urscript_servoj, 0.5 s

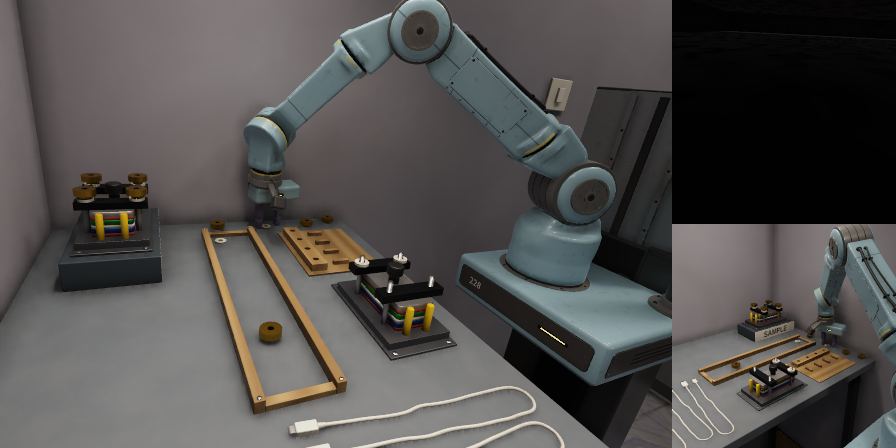R joints 22 50 -14 88 -3 46 25, 564 -315 14, 2 -10 -99, -97 -26 0, 33. Torso joints 515. Camera 769 461 318, -42 -84 -34, -91 41 11
servoj([0.3879, 0.8662, -0.2358, 1.5336, -0.0444, 0.8031, 0.4434])
rq_move(137)
set_torso([0.515])

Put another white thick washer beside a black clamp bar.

servoj([0.3885, 0.8653, -0.2352, 1.5361, -0.0435, 0.8012, 0.4429])
rq_move(211)
